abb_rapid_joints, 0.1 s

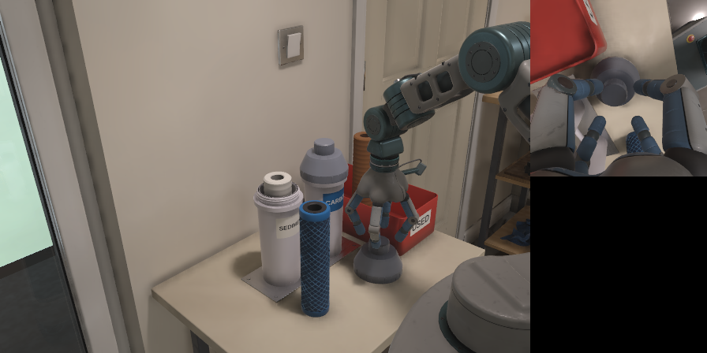R joints 131 -106 47 85 0 48 -127, 361 -315 111, 0 0 -100, -20 98 0, 66, tips 0 -43 158, 42 0 157, 0 42 157, -42 0 158. Torso joints 595. Camera 6 592 716, 53 -73 -43, -82 -57 -5
MoveAbsJ [131.1,-106.2,47.1,85.3,-0.1,47.7,-126.6], vmax, fine, tool0;
g_MoveTo 66.4;
Set_thumb [0.0,-43.1,157.5];
Set_index [42.5,0.0,157.4];
Set_middle [0.0,42.3,157.3];
Set_ring [-42.4,0.0,157.5];
Set_torso [595.2];

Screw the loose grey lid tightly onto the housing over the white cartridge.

MoveAbsJ [130.7,-105.6,47.3,85.1,-0.1,47.6,-129.0], vmax, fine, tool0;
g_MoveTo 63.0;
Set_thumb [0.0,-40.3,156.9];
Set_index [38.5,0.0,156.4];
Set_middle [0.0,38.8,156.3];
Set_ring [-38.0,0.0,156.5];
